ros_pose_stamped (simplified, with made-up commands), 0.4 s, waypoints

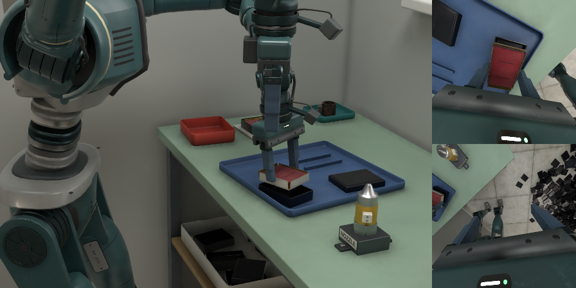R 401 -283 1172, 0 0 -100, 0 -100 0, 110. L 436 101 914, 13 1 -99, -71 -70 -10, 61. Base. Camera 383 -1337 1514, -6 93 -35, 100 7 1
right_pose: {position: {x: 0.4008, y: -0.2829, z: 1.1720}, orientation: {x: 1.000, y: 0.000, z: 0.000, w: 0.000}}
right_gripper: {position: 0.1100}
left_pose: {position: {x: 0.4359, y: 0.1009, z: 0.9135}, orientation: {x: -0.920, y: 0.387, z: -0.058, w: 0.029}}
left_gripper: {position: 0.0611}
base: {forward: 0.0000, left: 0.0000, turn_left: 0.000}

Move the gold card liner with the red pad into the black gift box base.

right_pose: {position: {x: 0.4008, y: -0.2827, z: 1.1720}, orientation: {x: 1.000, y: 0.000, z: 0.000, w: 0.000}}
left_pose: {position: {x: 0.4380, y: 0.0943, z: 0.9043}, orientation: {x: -0.920, y: 0.384, z: -0.072, w: 0.036}}
left_gripper: {position: 0.0577}
base: {forward: -0.0001, left: 0.0000, turn_left: 0.000}
